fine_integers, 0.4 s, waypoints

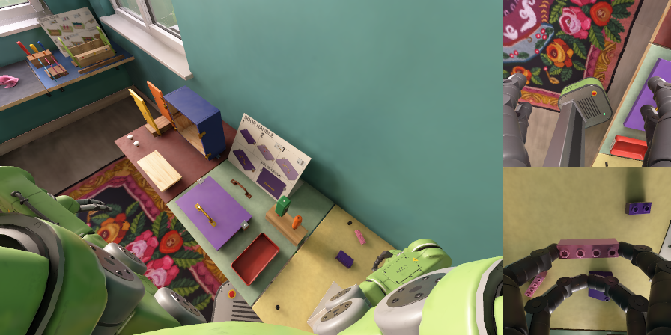R 257 -487 91, 1 1 -100, -81 59 0, 56, tips 18 -34 146, 18 38 146, -18 5 139, -18 -5 139. L 269 551 328, 0 0 -100, 90 -44 0, 126, tips 18 74 147, 18 -74 147, -18 -74 147, -18 74 147. Base. Camera 103 6 955, 56 4 -82, 8 -100 0
25669,-48737,9128,-14231,27855,56,5621,1828,-3447,14594,1842,3774,14616,-1842,504,13884,-1842,-468,13927,26859,55061,32791,26645,16606,-23,12610,1842,7400,14657,1842,-7408,14654,-1842,-7408,14654,-1842,7408,14654,0,0,0

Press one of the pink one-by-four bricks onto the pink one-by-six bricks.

16412,-54734,10107,-13578,28277,60,4135,1833,647,12952,1842,-1833,11916,-1842,-1865,12373,-1842,1929,12346,26864,55055,32799,26655,16610,-29,12610,1842,7400,14657,1842,-7408,14654,-1842,-7408,14654,-1842,7408,14653,-10,-8,0
